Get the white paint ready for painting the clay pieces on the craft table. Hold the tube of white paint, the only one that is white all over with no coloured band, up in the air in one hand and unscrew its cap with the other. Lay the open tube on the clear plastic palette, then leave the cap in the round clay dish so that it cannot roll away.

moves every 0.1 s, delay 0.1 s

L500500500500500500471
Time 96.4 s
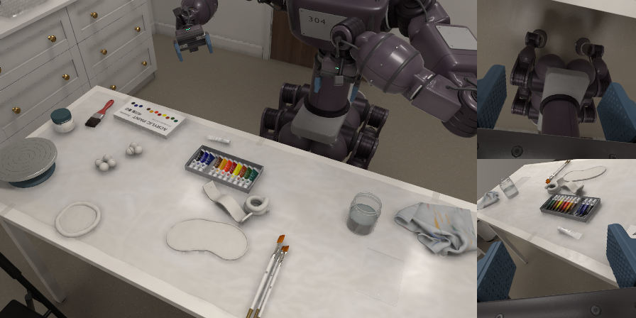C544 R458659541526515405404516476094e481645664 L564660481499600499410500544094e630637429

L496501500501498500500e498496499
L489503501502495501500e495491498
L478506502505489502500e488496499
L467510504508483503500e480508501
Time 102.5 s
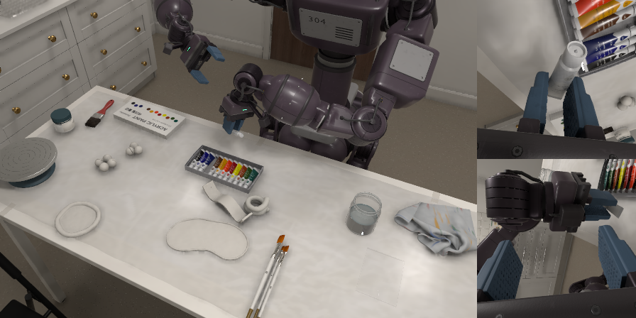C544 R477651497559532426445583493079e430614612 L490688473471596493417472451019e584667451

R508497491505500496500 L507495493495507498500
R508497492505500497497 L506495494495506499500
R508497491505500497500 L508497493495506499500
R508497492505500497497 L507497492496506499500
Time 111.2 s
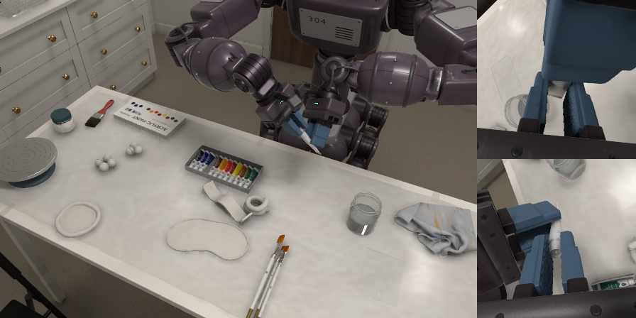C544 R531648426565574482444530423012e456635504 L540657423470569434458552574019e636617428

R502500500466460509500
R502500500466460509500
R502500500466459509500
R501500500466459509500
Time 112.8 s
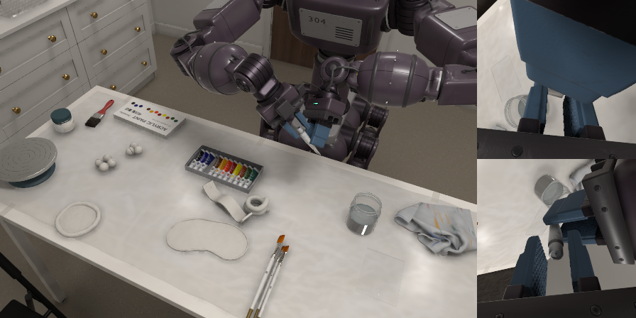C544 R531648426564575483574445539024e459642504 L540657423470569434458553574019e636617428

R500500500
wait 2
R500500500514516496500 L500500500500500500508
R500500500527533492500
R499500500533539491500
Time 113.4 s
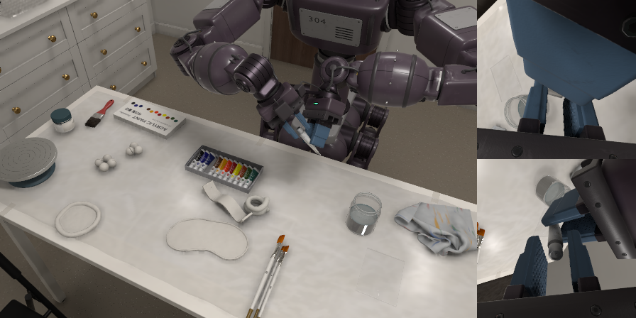C544 R531648426564575483576439520024e459642504 L540657423470569434458553574019e636617428

R499500500533539491500
R500500500534540491500
R501500500534540491500
R500500500533539491500
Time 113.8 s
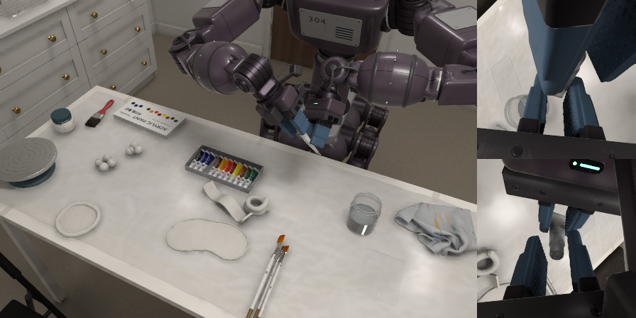C544 R531648426564575482557438446024e458640504 L540657423470569434458553574019e636617428

R500500500533539491500
R500500500533540491500
R500500500533540491500
R499500500533539491500
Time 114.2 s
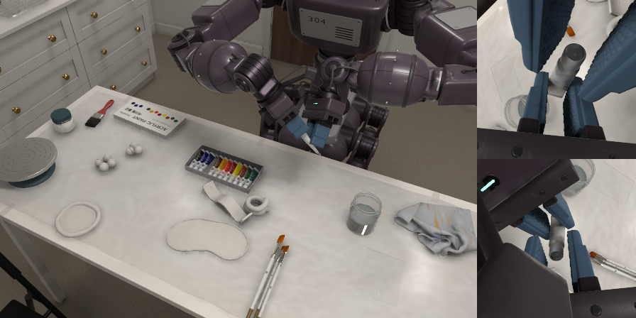C544 R531648426564575482498478403024e457638504 L540657423470569434458553574019e636617428

R499500500534539491500
R500500500534540491500
R500500500533540491500
R500500500533539491500
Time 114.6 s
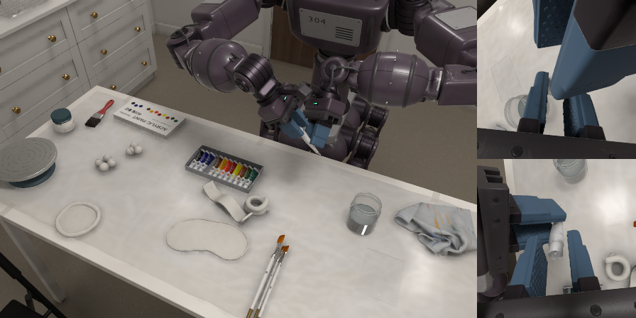C544 R531648426564575482450522416024e457636504 L540657423470569434458553574019e636617428

R500500500533539491500
R500500500533540491500e497490500
R500500500534540491500
R500499500534539491500
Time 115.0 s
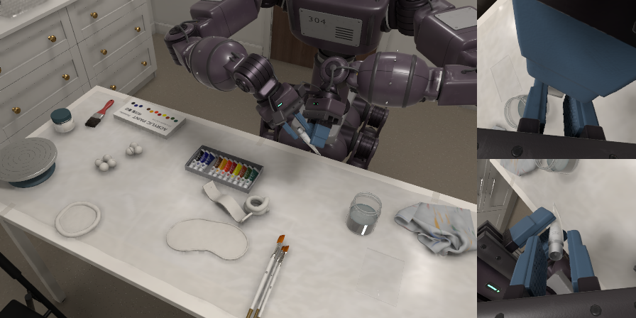C544 R531648426564575482423559476024e456634504 L540657423470569434458553574019e636617428

R500500500533539491500
R499500500533540492500
R499500501533540491500
R500500500533539491500
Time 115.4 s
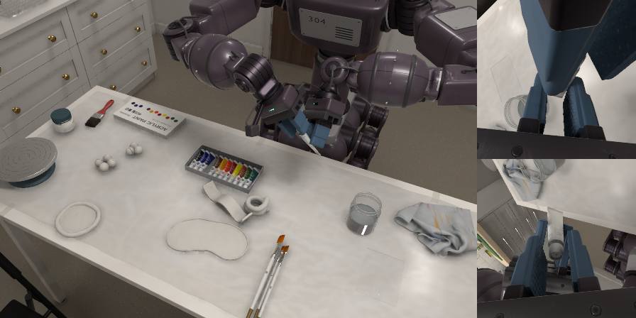C544 R531647426564575482445560558024e454629505 L540657423470569434458553574019e636617428

R500500500532537491500
R500499500525529493500
R499499500516519496500
R499499501508509498500
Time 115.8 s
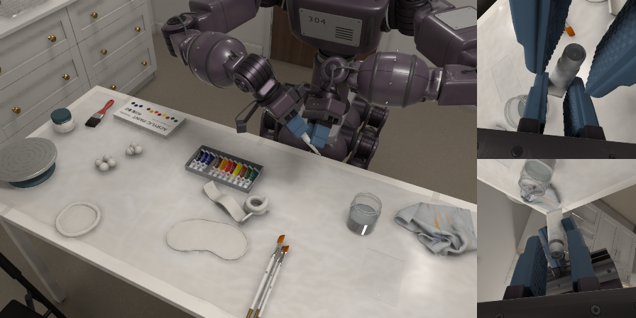C544 R531647426564575483480538590024e454627505 L540657423470569434458553574019e636617428

hold
hold
R500500500500500500497
hold
hold
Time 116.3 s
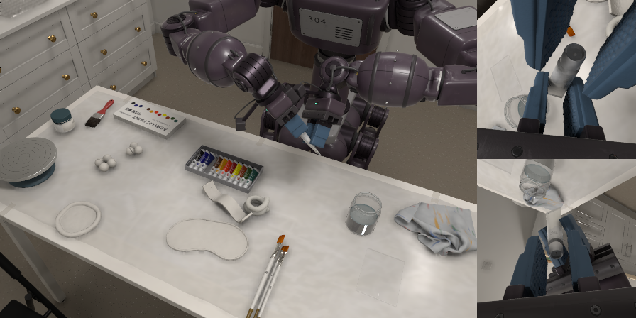C544 R531647426564575483485534593024e454627505 L540657423470569434458553574019e636617428

R500500500500500500497
hold
R500500500500500500497
hold
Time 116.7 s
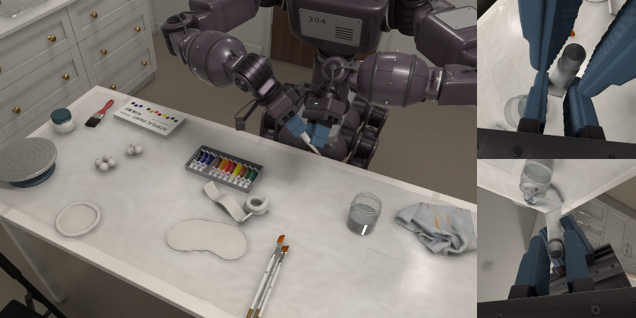C544 R531647426564575483486534593018e454627505 L540657423470569434458553574019e636617428

R500500500500500500497
hold
R500501500500500500497
hold
hold
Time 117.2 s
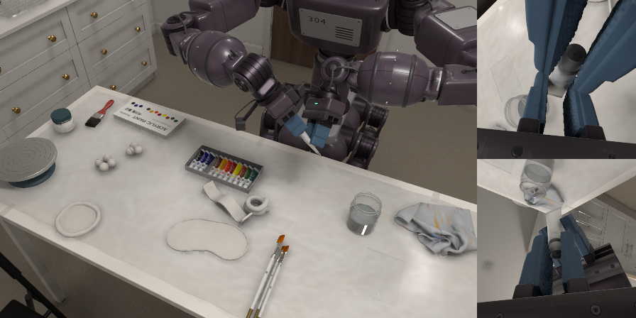C544 R531647426564575483486534593013e454627505 L540657423470569434459553574019e636617428

R500500500499499501500
R500500500494492502500
R500500500487484504500
R500501500478474506500
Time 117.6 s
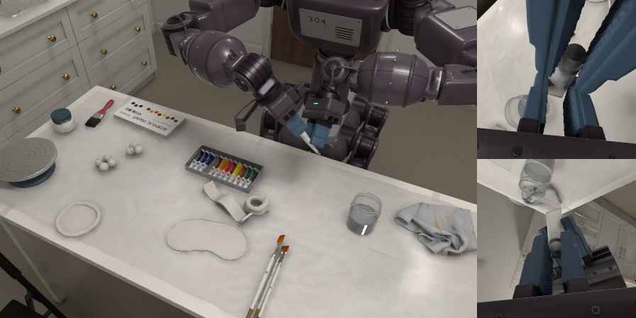C544 R531647426564575483478539589013e454627505 L540657423470569434458553574019e636617428

R501500500471466508500
R501500500468462508500
R501500500467461509500
R500501500467461509500
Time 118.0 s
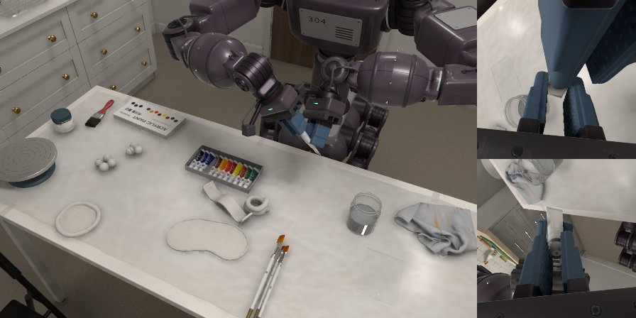C544 R531647426564575482433565536013e455631505 L540657423470569434459553574019e636617428

R500500500467460509500
R501500500467460509500
R501500500467461508500
R501501500467461508500
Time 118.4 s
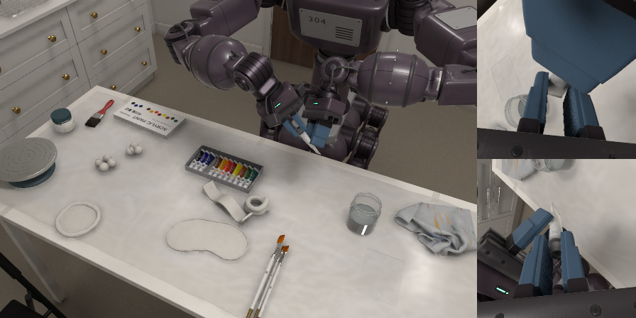C544 R531647426563575482423557471013e456633504 L540657423470569434459553574019e636617428

R501501500467460509500
R501500500467460509500
R501500500467461508500
R500500500467461508500
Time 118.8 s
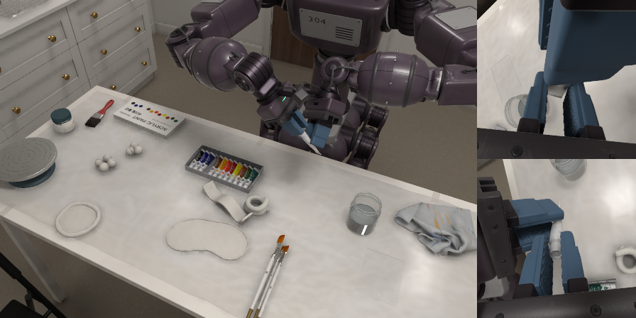C544 R531647426563575482453519414013e456635504 L540657423470569434458553574019e636617428

R500501500467461509500
R501500500467460509500
R501500500467460509500
R501500500467460508500
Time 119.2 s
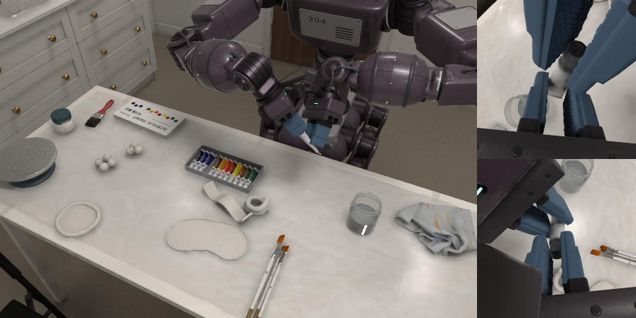C544 R531647426564575482509470405013e457638504 L540657423470569434458553574019e636617428

R501501500467461508500
R501501500467461509500
R501500500467461509500
R501500500467460509500
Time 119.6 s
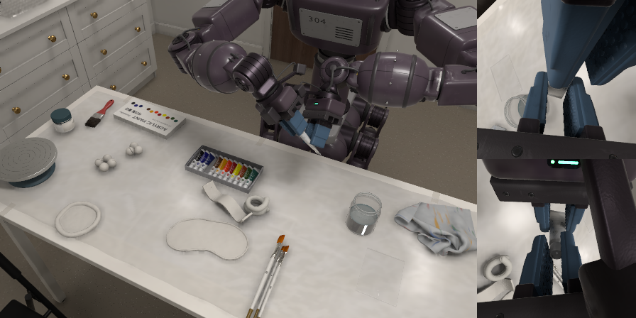C544 R531647426564575482559437450013e458640504 L540658423470569434458553574019e636617428

R501501500467460509500
R501501500467461509500
R501501500470464508500
R500499500481477505500
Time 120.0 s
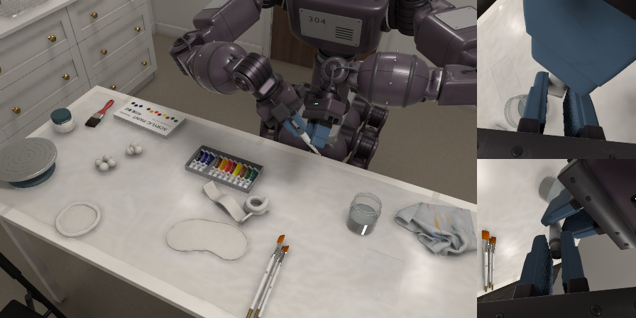C544 R531647426564575482576442530013e459642504 L540658423470569434458553574019e636617428

R499498500493491502500
R498498500
R497498500
hold
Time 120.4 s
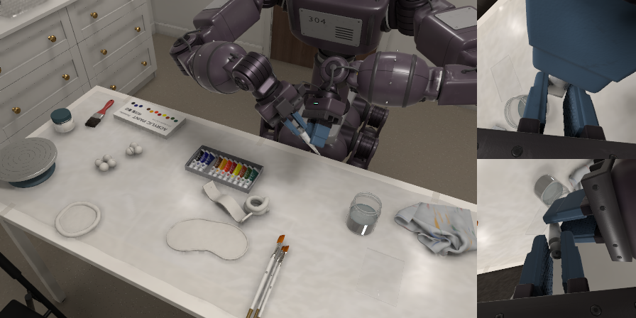C544 R530646426564575483574445539013e459642504 L540657423470569434458553574019e636617428

R499499500
hold
hold
R498497501
R494494501500501500500
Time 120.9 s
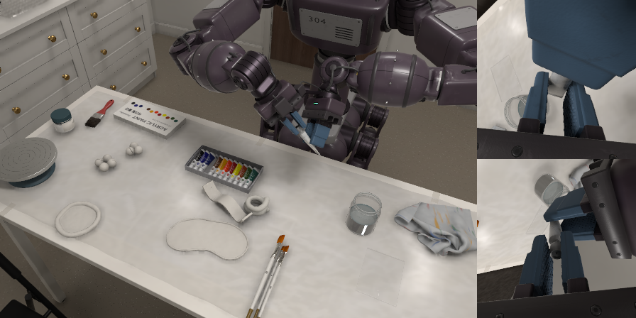C544 R530646426564575483574445539013e458641504 L540657423470569434458553574019e636617428

R487491501501504500500
R480491501504508499500
R471493499507515499500
R463496496510523499500 L500500498499501499500
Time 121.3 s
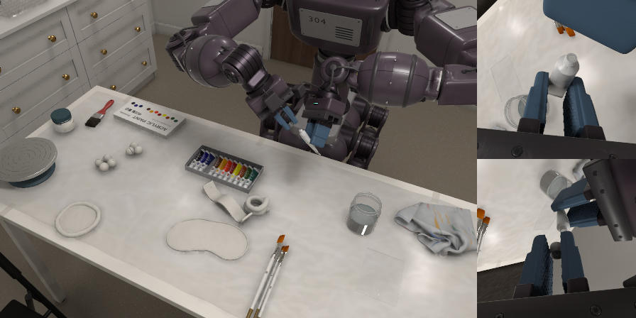C544 R522642426563575479578443527013e454639507 L540657423470569434458553574019e636617428

R456500494513531499500 L502500495498504496500
R452503493514535498500 L504499491498507493500
R451505493514538497500 L506498485496510489500
R450506493514539496500 L508497481495513485500
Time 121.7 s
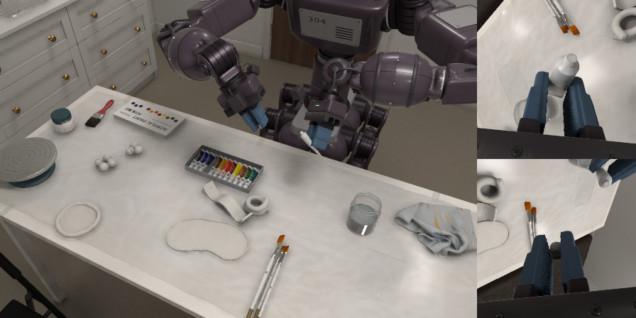C544 R502643424551579466576440476013e446635515 L541657420470569434471559575019e638614428

R450506492513539495500 L510497478494515483500e510483502
R450505492511539494500 L510497476494517482500e510482503
R450505492509539493500 L511497475494517481500
R450505493508540492500 L510496476494517481500
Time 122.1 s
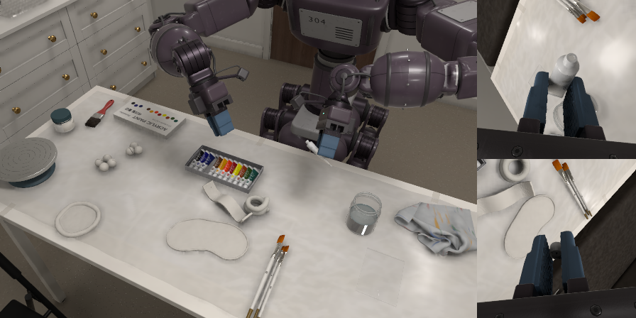C544 R481645420536582454542442430013e441633521 L545656410474571435506569572019e642608430

R450506493507540491500 L511497476495517482500
R450506493506540491500 L510498475495518482500
R449505493504540490500 L511497475495518482500
R450504493502540489500 L510496476495518481500
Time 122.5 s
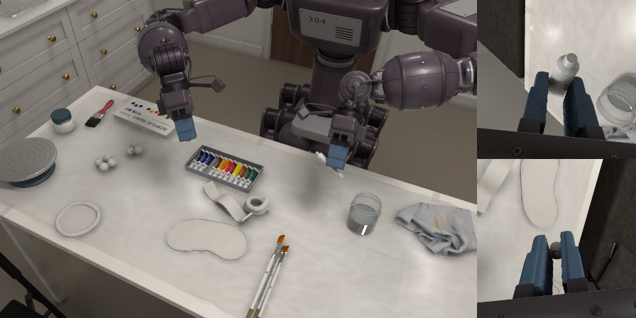C544 R459648417518582446487448416013e438632525 L550654399476573436543567560019e646603431

R450504493501540489500 L510497476495518481500
R450504493499540489500 L510497476495518482500
R450504493497539488500 L511497476496518482500
R450504494496539488500 L510496476496519482500e501490502
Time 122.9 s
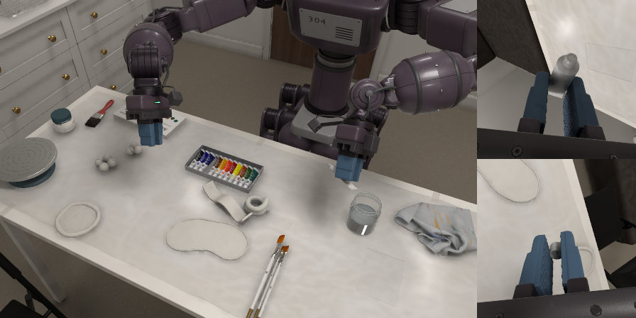C544 R440649415501581441440454435013e437632526 L554654390479574436570557543019e647601431

R450504494495539487500 L510497476497519482500e501490502
R451504493493539487500 L511498476497519482500e500492502
R450503493491538488500 L511497476497519483500
R450502494489538488500 L510496476497519483500
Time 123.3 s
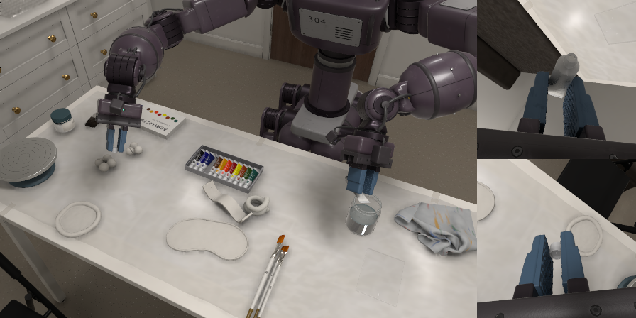C544 R419651412483578440407466484013e438632525 L558652380482576438591537518019e647597432

R450504494488538488500 L510497476497519482500
R451505493487537488500 L509498476497520483500
R457503494487533489500 L509497479498518485500
R463500496488528491500 L508497482498515487500
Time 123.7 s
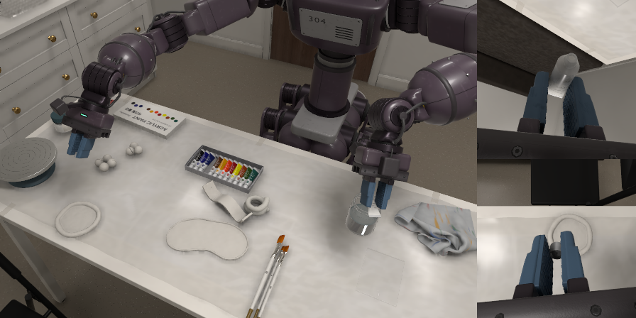C544 R395654410462572442411489544013e444631517 L563651368484578440599510487019e646595433

R473500497491520494500 L505497487498511491500
R484501497494513497500 L503500492499507494500
R493501498497506499500 L502501496
hold
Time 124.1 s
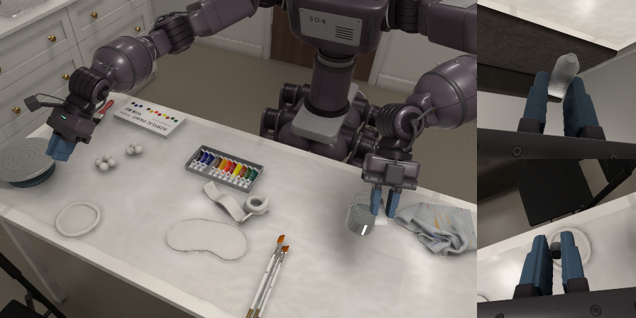C544 R387654409455569444422500563013e447629512 L564651364485579440597500476019e646595432

R500499500500500500500
hold
R500502499 L500502500
R500512499501500500500e495509500 L499510500501500499500e502515495
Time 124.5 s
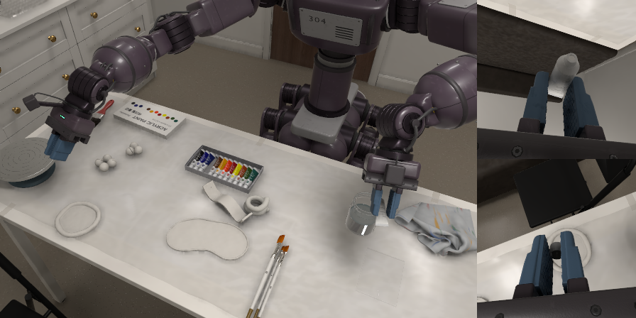C544 R387654409455569444422500563013e448629511 L564650364485579440597500476019e646595432

R500524499502500499500e486521503 L499521499e506535489
R499536498e477532506 L500533498502500499500e510551485
R498536497501500499500e475535508 L500534497e511554485
R500526500e477532508 L500526500500500500500e510549487
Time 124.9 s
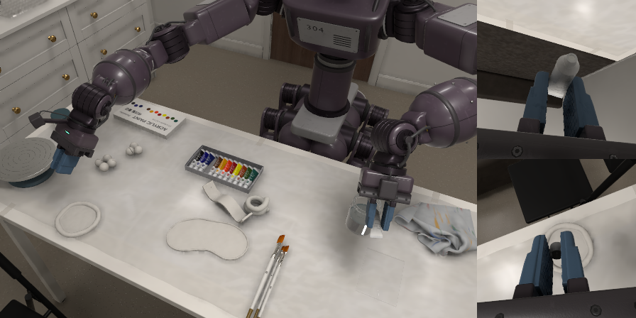C544 R387669408455572446423499563013e441641513 L564664364486581443597499475019e648614427

R501517501e480527507 L500517501e508541490
R500518501e483526506 L500518501e506538491
R500519500e484526504 L500519499e505536491
R500515500e485525504 L500517500e505537492
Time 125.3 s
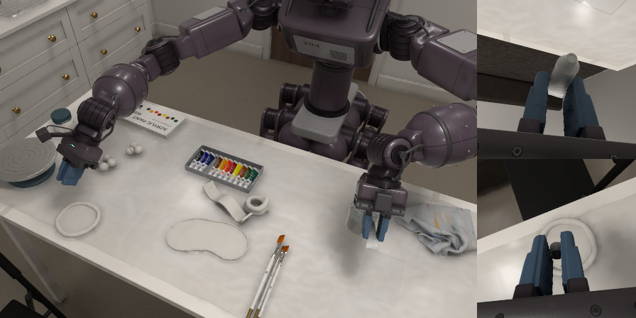C544 R387677408455571446422499563013e433653516 L564672364486581443597499475019e651631423

R500509500499500501500e486523504 L501511501499500500500e505536493
R500506501499500501500e488523503 L500508501498500501500e504536493
R500500500498500500500e490518502 L500502500498500501500e503532495
R500494500 L500497500e500519497
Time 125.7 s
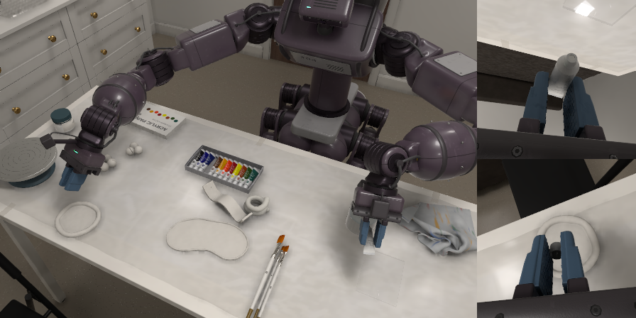C544 R387680409455570445423500563013e427662517 L564676364485579441597500475019e653646420

Le499506499
L500498501
hold
hold
